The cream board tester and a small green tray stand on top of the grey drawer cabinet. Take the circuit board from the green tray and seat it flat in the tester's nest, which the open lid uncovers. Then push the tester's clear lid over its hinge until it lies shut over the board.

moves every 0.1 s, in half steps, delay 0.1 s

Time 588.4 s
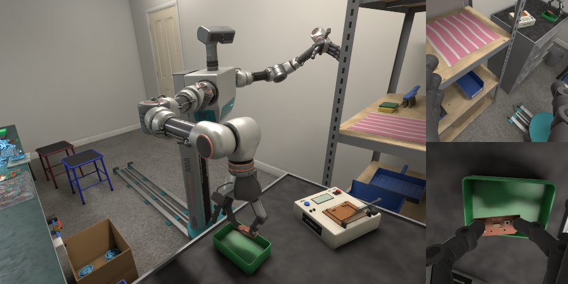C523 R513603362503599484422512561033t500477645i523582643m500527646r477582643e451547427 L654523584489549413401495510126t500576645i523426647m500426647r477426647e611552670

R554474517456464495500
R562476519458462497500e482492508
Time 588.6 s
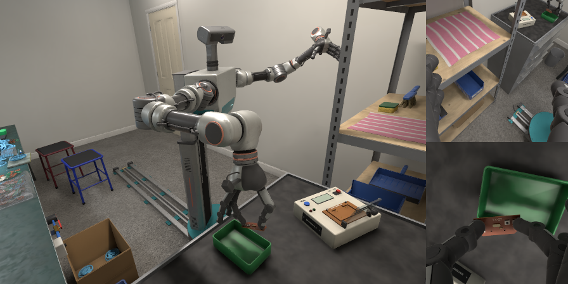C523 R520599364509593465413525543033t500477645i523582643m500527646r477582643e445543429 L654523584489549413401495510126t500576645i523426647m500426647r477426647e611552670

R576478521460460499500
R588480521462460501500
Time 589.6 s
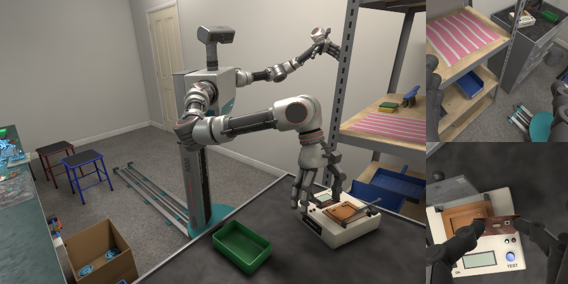C523 R570594374520593470404512474033t500477645i523582643m500527646r477582643e479560422 L654523584489549413401495510126t500576645i523426647m500426647r477426647e611552670

R560520505534482527500
R546522503530490522500
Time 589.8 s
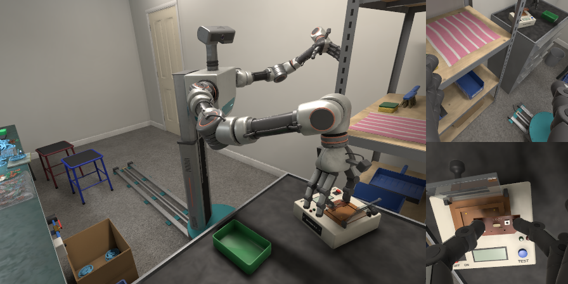C523 R577596375511598486406505466033t500477645i523582643m500527646r477582643e498561424 L655523584489549413401495510126t500576645i523426647m500426647r477426647e611552670

R534524499520496516500
R526524496510500510500
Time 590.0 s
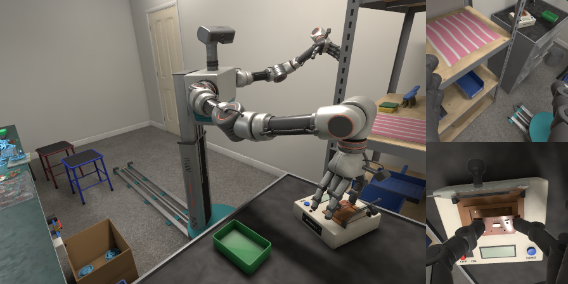C523 R582599376503600497407502464033t500477645i523582643m500527646r477582643e513557428 L655523584489549413401495510126t500576645i523426647m500426647r477426647e611552670

R512514496
R500504496500500502500
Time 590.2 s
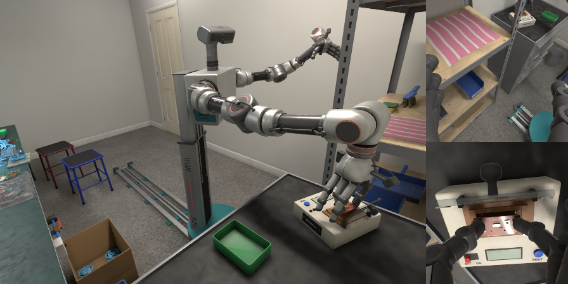C523 R585601376500600501407501463033t500477645i523582643m500527646r477582643e524552432 L655523584489549413401495510126t500576645i523426647m500426647r477426647e611552670

R496502496
hold
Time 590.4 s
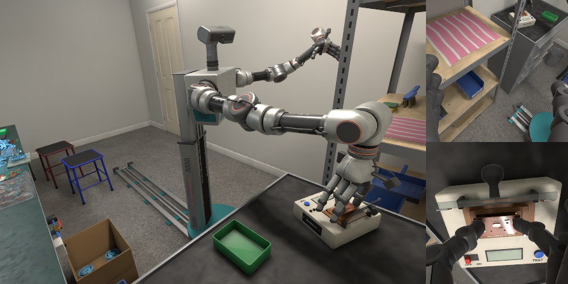C523 R584601375500600501407500463033t500477645i523582643m500527646r477582643e525551433 L655523584489549413401495510126t500576645i523426647m500426647r477426647e611552670

R500502498498502500500
R498506500
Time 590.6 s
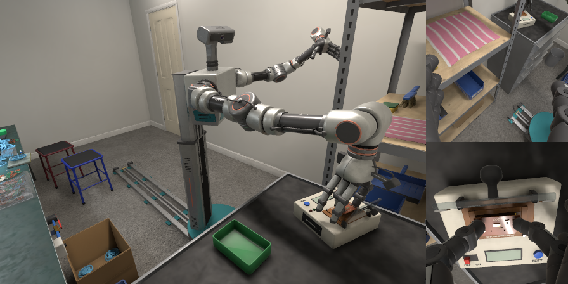C523 R584602375500600500407500463033t500477645i523582643m500527646r477582643e526550433 L654523584489549413401495510126t500576645i523426647m500426647r477426647e611552670

R494510502498502500500
R494512502
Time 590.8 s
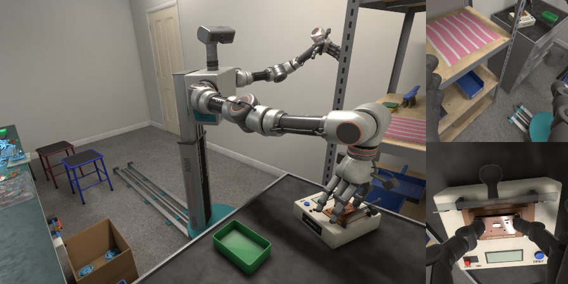C523 R584602376500600500407500464033t500477645i523582643m500527646r477582643e525552433 L655523585489548413401495510126t500576645i523426647m500426647r477426647e611552670

R496512500
R500510500
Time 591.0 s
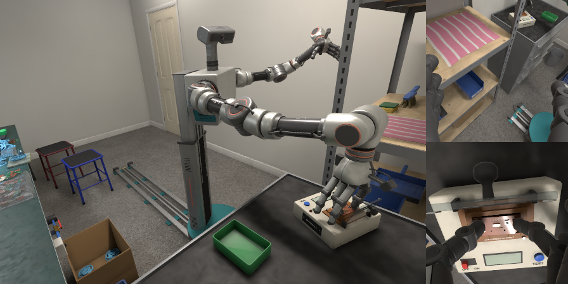C523 R583604376500600499407500464033t500477645i523582643m500527646r477582643e522554432 L654523584489549413401495510126t500576645i523426647m500426647r477426647e611552670

R500508500
hold
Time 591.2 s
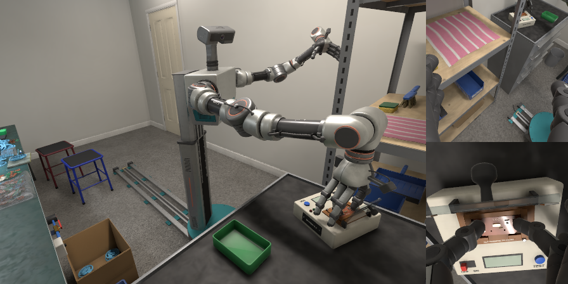C523 R584605376500600499407500464033t500477645i523582643m500527646r477582643e522555432 L654523584489549413401495510126t500576645i523426647m500426647r477426647e611552670

R500504500
hold
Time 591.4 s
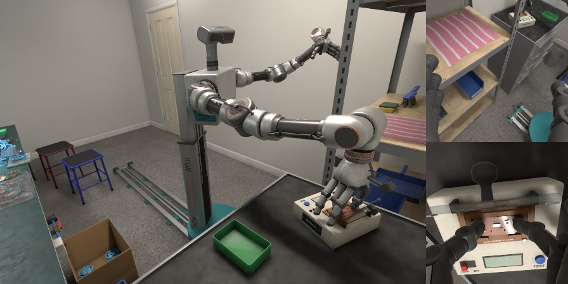C523 R584605376500600499407500464033t500477645i523582643m500527646r477582643e522555432 L654523585489548413401495510126t500576645i523426647m500426647r477426647e611552670

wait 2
Rt500501499i500505497m500495499r500505497
Rt500496500i500514491m500499500r500514491
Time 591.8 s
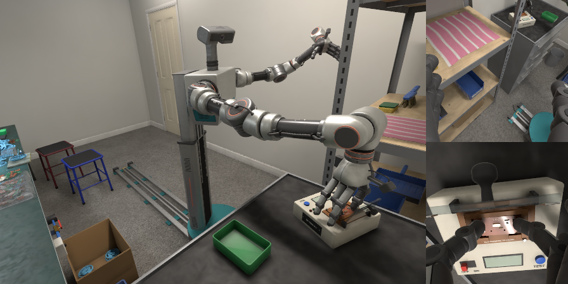C523 R584605376500600499407500464033t500477645i523582643m500527646r477582643e522555432 L654523585489548413401495510126t500576645i523426647m500426647r477426647e611552670

Rt500492500i500516490m500503500r500516490
Rt500492500i500515489r500515489
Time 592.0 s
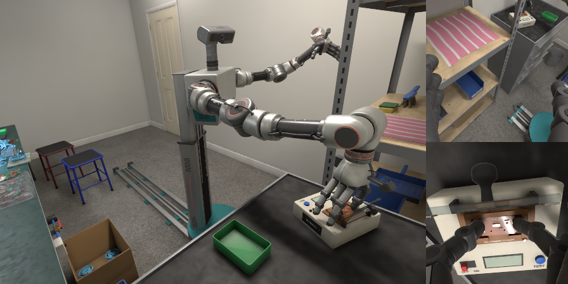C523 R584605376500600499407500464033t500476645i523587640m500526646r477587640e522555432 L654523585489548413401495510126t500576645i523426647m500426647r477426647e611552670

Rt500492500i500509493m500505500r500509493
Rt500493500m500502500
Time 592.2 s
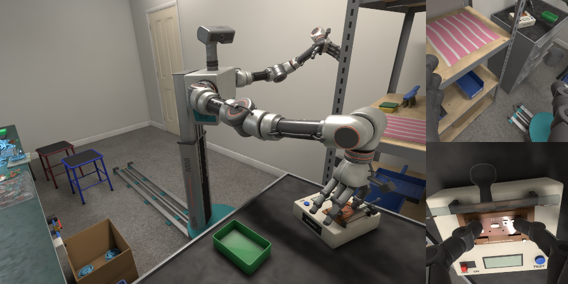C523 R584605376500600499407500464038t500472644i523598633m500528646r477598633e522555432 L654523584489548413401495510126t500576645i523426647m500426647r477426647e611552670

Rt500494501
hold
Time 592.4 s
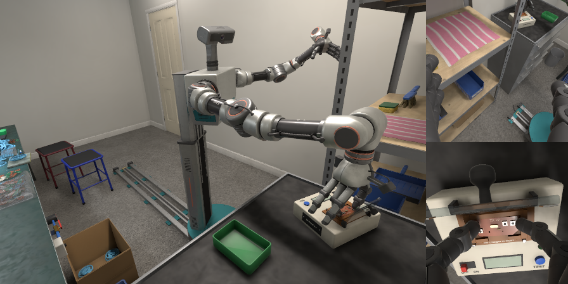C523 R583605376500600499407500464042t500470644i523602630m500530646r477602630e522555432 L654523584489548413401495510126t500576645i523426647m500426647r477426647e611552670

R500496500t500496501
R500488500
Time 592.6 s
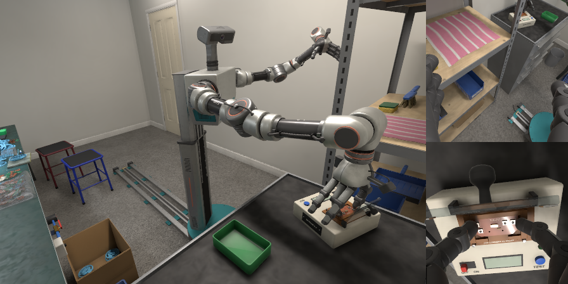C523 R584605376500600499407500464045t500468645i523603629m500530646r477603629e522555432 L654523585489548413401495510126t500576645i523426647m500426647r477426647e611552670

R500476500t500501500
R500466500t500503500
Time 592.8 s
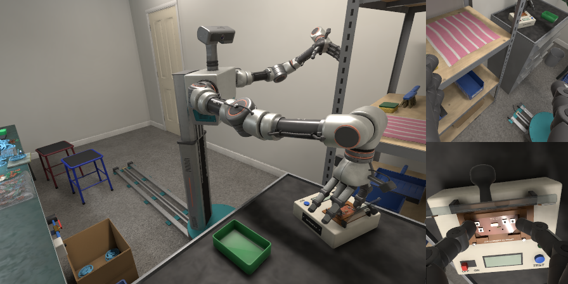C523 R584603376500600499407500464047t500465645i523603629m500530646r477603629e522553432 L655523584489549413401495510126t500576645i523426647m500426647r477426647e611552670

R500468500
R500476500
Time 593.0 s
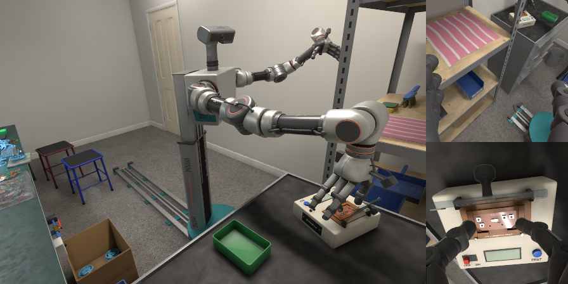C523 R584600376500600499407500465046t500466645i523603629m500530646r477603629e522552432 L655523584489549413401495510126t500576645i523426647m500426647r477426647e611552670

R500486500
hold
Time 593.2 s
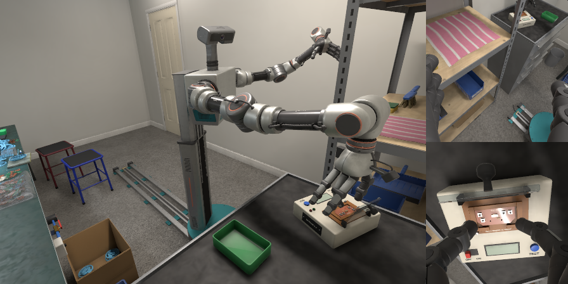C523 R583597376500600499407500464045t500468645i523603629m500530646r477603629e523550432 L654523585489548413401495510126t500576645i523426647m500426647r477426647e611552670

hold
hold
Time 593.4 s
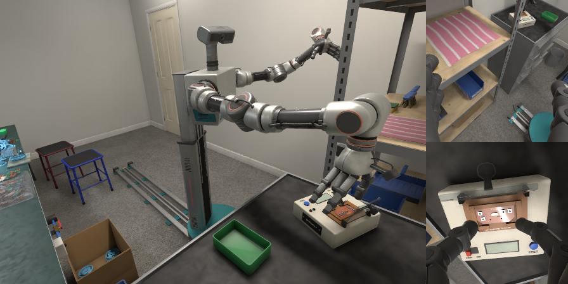C523 R583597376500600499407500464044t500468645i523603629m500530646r477603629e523550432 L655523584489549413401495510126t500576645i523426647m500426647r477426647e611552670

R502490498494498498500t500501500
R504480496486498494500t500504499i500498502m500495499r500498502
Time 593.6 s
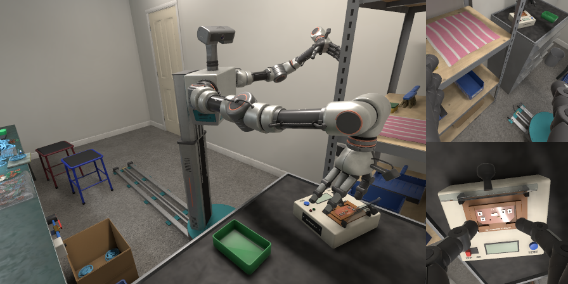C523 R584596376501600498407500464044t500468645i523603629m500530646r477603629e522551431 L655523584489549413401495510126t500576645i523426647m500426647r477426647e611552670

R502468494476498490500t500501500i500500499m500499501r500500499
R504458490470496488500
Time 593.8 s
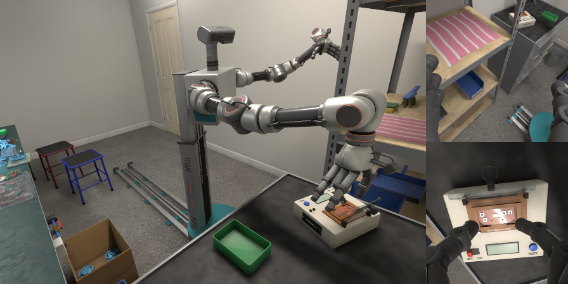C523 R584594375503600492407500464041t500469645i523602630m500528646r477602630e519552430 L655523584489548413401495510126t500576645i523426647m500426647r477426647e611552670

R512458474464494485500
R521468456462496483500i500504497m500501500r500504497
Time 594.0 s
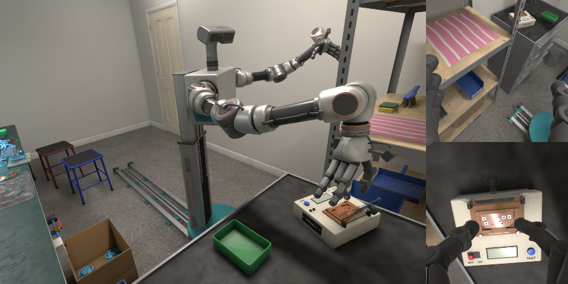C523 R585589373508597479408500462042t500469645i523600632m500529647r477600632e513554428 L654523584489549413401495510126t500576645i523426647m500426647r477426647e611552670

R525492442468498485500i500504496r500504496
R527516440476500490500
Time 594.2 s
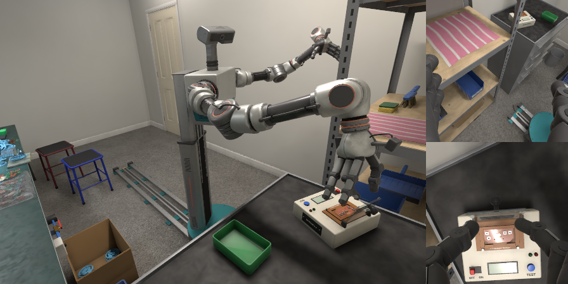C523 R588585367515593466408500461042t500469645i523601631m500529647r477601631e509554426 L654523585489548413401495510126t500576645i523426647m500426647r477426647e611552670

R515534464486500494500i500501499r500501499
R500542496
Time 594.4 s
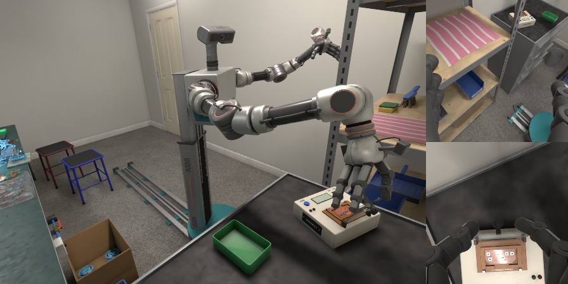C523 R590588361517590459408500461043t500469645i523603629m500529647r477603629e511554427 L655523584489549413401495510126t500576645i523426647m500426647r477426647e611552670

R490526518
R485508532
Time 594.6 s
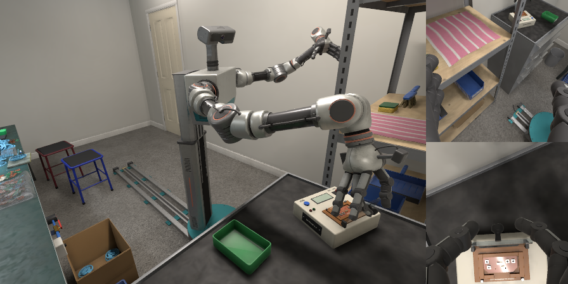C523 R590592362518589458408500460043t500469645i523603629m500529647r477603629e509557426 L655523584489549413401495510126t500576645i523426647m500426647r477426647e611552670

R481502542496500498500
R479504546492500498500
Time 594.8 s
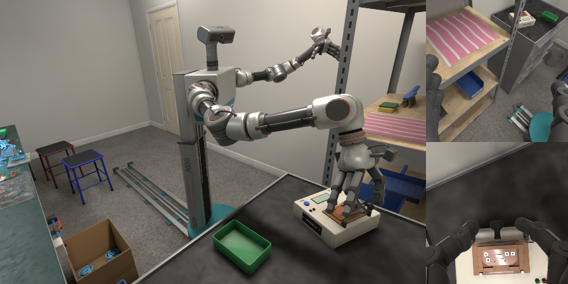C523 R588592366518588457408500461043t500469645i523603629m500529647r477603629e505559425 L654523584489548413401495510126t500576645i523426647m500426647r477426647e611552670

R479510546488500496500
R481518544486500494500
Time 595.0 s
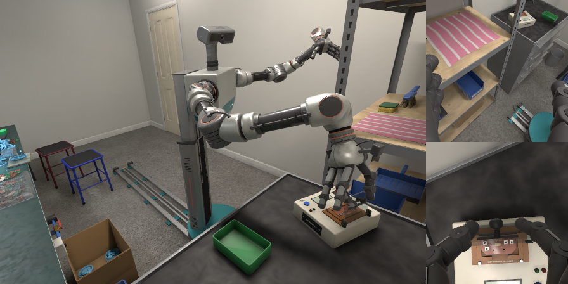C523 R586593371520586453408500461043t500469645i523603629m500529647r477603629e499560424 L654523585489548413401495510126t500576645i523426647m500426647r477426647e611552670

R481526542484500492500
R483530538482500492500
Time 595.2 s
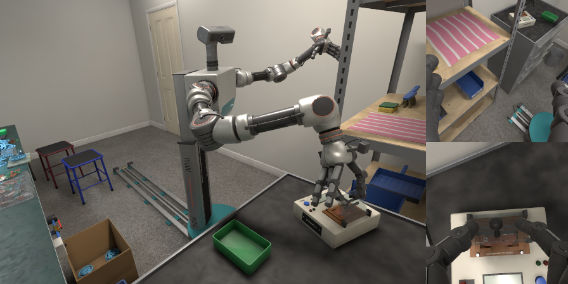C523 R584595376522583448408500461043t500469645i523603629m500529647r477603629e492561423 L654523584489548413401495510126t500576645i523426647m500426647r477426647e611552670

R488530530484500494500
R492528522490500496500
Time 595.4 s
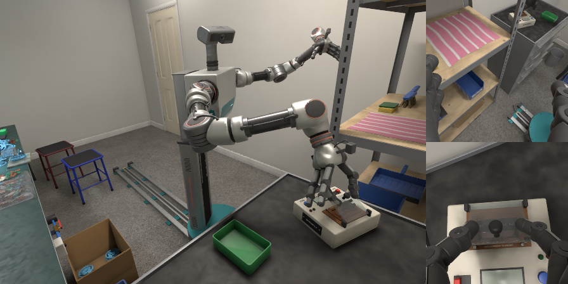C523 R582598380525578442408500461043t500469645i523603629m500529647r477603629e486562422 L654523584489548413401495510126t500576645i523426647m500426647r477426647e611552670

R496526514494498498500
R498522508496498498500
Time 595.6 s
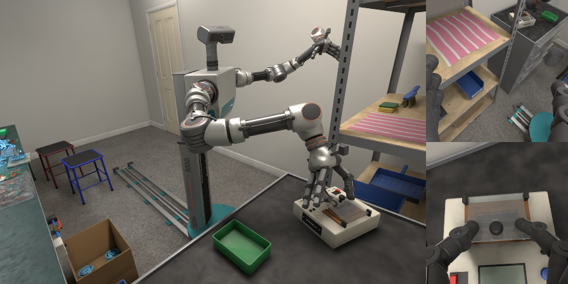C523 R581601382526575439408500461043t500469645i523603629m500529647r477603629e484563422 L654523585489548413401495510126t500576645i523426647m500426647r477426647e611552670

R498518504
R498518504
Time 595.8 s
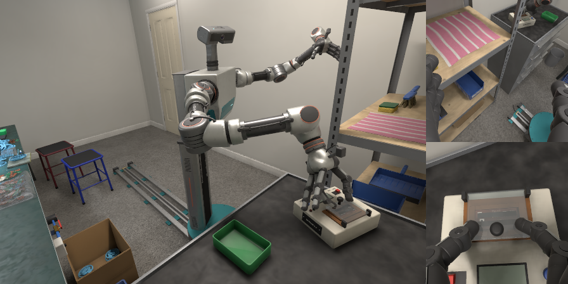C523 R581603382527574438408500460043t500469645i523603629m500529647r477603629e482563422 L654523584489548413401495510126t500576645i523426647m500426647r477426647e611552670

hold
R500516500
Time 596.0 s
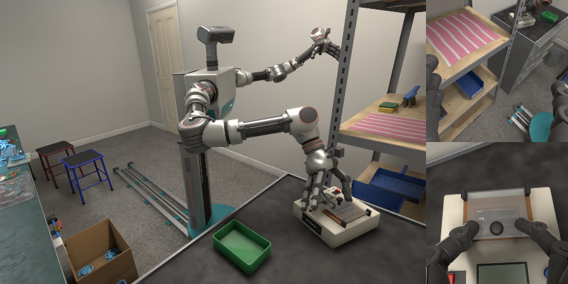C523 R581603383528574438408501460042t500469645i523603629m500529646r477603629e482563422 L654523585489548413401496510126t500576645i523426647m500426647r477426647e611552670

hold
hold
R498502500
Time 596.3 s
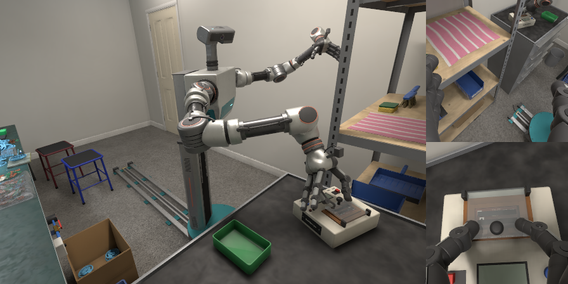C523 R581603383528574438408501460042t500470645i523603629m500529646r477603629e482563422 L654523585489548413401496510126t500576645i523426647m500426647r477426647e611552670

R496488502t500497500m500503501
R494468506t500490500m500509500
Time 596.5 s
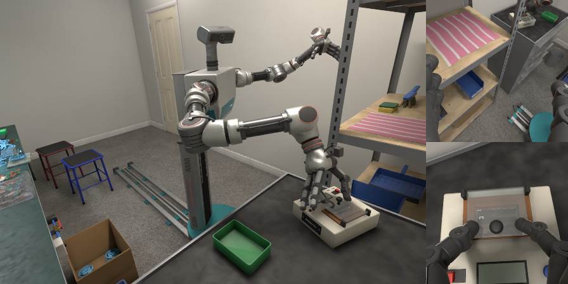C523 R580603383527574439408501460043t500469645i523603629m500529647r477603629e481563422 L654523585489548413401495510126t500576645i523426647m500426647r477426647e611552670

R490450512500498498500t500486500m500514500
R482438524500494492500t500482500m500517500
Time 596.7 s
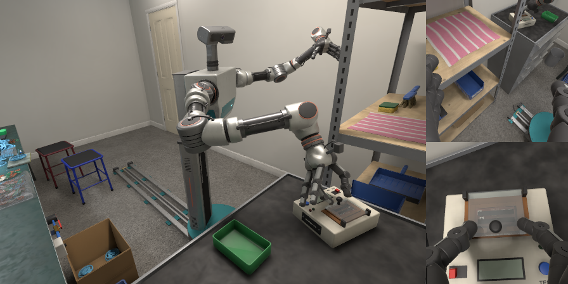C523 R580599384527574439408500460052t500465645i523603629m500534647r477603629e481562422 L655523584489549413401495510126t500576645i523426647m500426647r477426647e611552670

R473434534502490490500t500481500m500518500
R469434534502490488500t500480500m500519500
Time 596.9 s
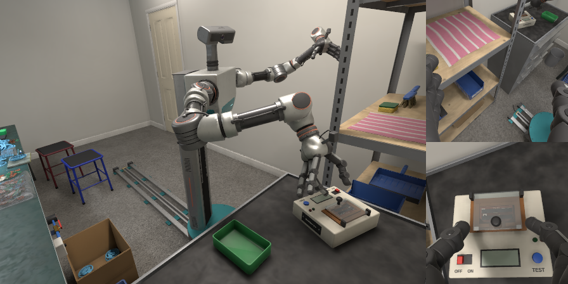C523 R577591387532573440410504457072t500455645i523603629m500544647r477603629e478560422 L655523585489548413401495510126t500576645i523426647m500426647r477426647e611552670

R472438532502490488500t500480500m500519500
R480454526502492490500t500479499m500519499
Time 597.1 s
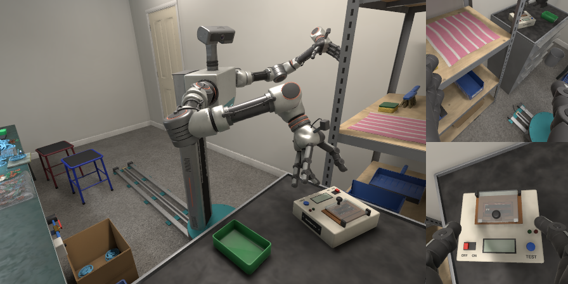C523 R574584391537572441412508454094t500444646i523603629m500556647r477603629e472557422 L654523584489548413401495510126t500576645i523426647m500426647r477426647e611552670

R488470518502494494500t500482499m500515499
R496486508t500489499
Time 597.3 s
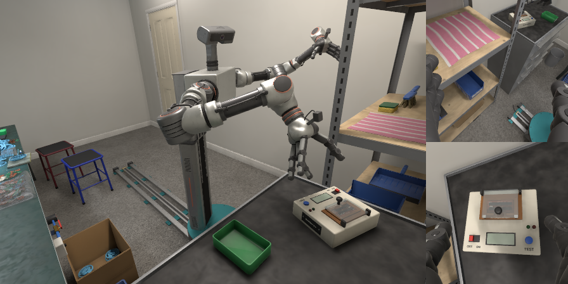C523 R572580394541571443413511451118t500432645i523603629m500567647r477603629e467555423 L654523584489548413401495510126t500576645i523426647m500426647r477426647e611552670

R500496502t500495500
R500500498
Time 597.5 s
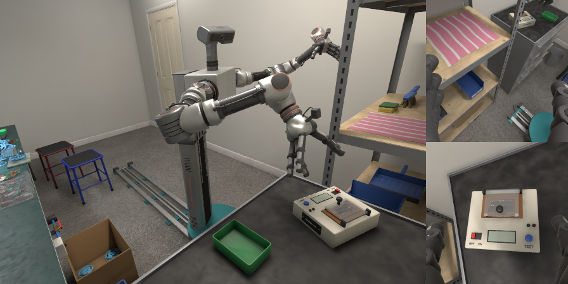C523 R572578395542571444414512451126t500425645i523603629m500573646r477603629e466554423 L654523585489548413401495510126t500576645i523426647m500426647r477426647e611552670

hold
hold
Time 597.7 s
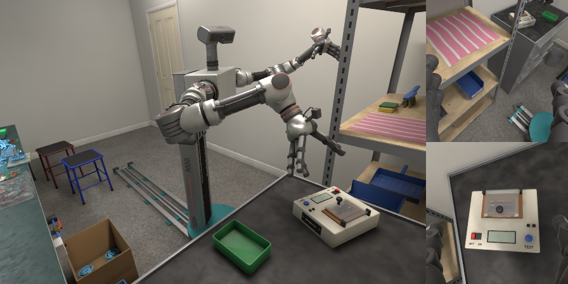C523 R572578394542571444414512451126t500424645i523603629m500574646r477603629e466554423 L655523584489549413401495510126t500576645i523426647m500426647r477426647e611552670

hold
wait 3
R500500500500500498500
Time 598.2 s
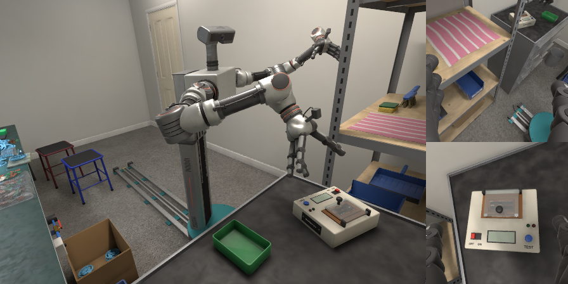C523 R572578394542571444414512451126t500424645i523603629m500574646r477603629e466554423 L655523584489549413401495510126t500576645i523426647m500426647r477426647e611552670

hold
hold
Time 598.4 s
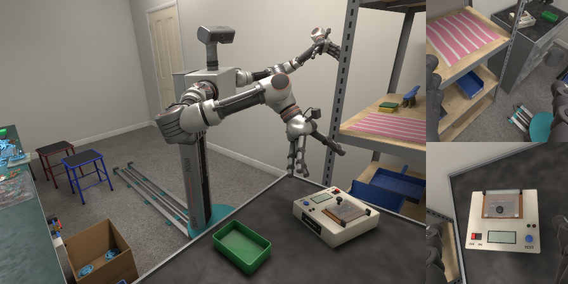C523 R572578394543571444414513451126t500424645i523603629m500574646r477603629e466554423 L655523584489549413401495510126t500576645i523426647m500426647r477426647e611552670

hold
hold
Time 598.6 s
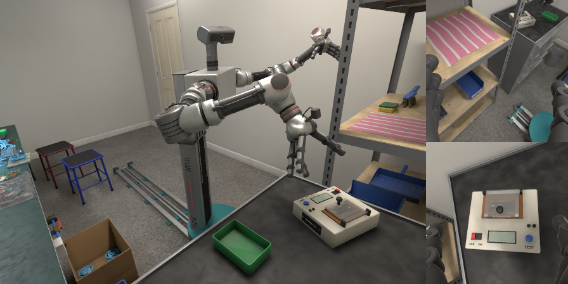C523 R572578394543571444414513451126t500424645i523603629m500574646r477603629e465554423 L654523584489549413401495510126t500576645i523426647m500426647r477426647e611552670

hold
hold
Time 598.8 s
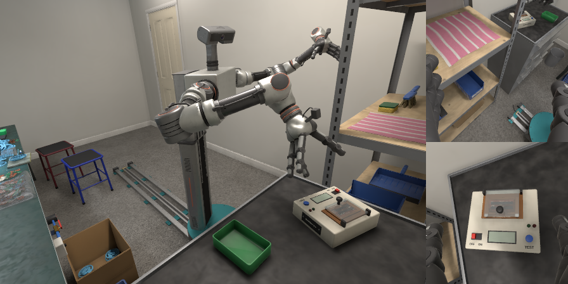C523 R572578394543571444414513451126t500424645i523603629m500574646r477603629e465554423 L655523584489549413401495510126t500576645i523426647m500426647r477426647e611552670

hold
hold
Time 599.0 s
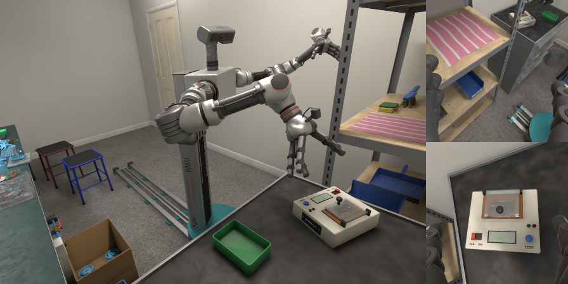C523 R572578394543571444414513451126t500424645i523603629m500574646r477603629e465554423 L654523584489549413401495510126t500576645i523426647m500426647r477426647e611552670

done
